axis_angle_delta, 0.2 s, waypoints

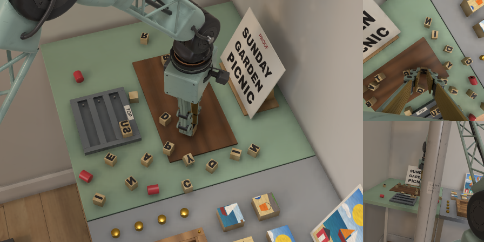R 718 319 45, 0 0 -100, -68 -73 0, 23. Camera 397 -495 1274, 20 55 -81, 94 -33 1

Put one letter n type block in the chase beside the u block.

position: -0.4 0.2 2.9; rotation: 0.02 -0.04 -1.00 1.5; gripper: 1.2
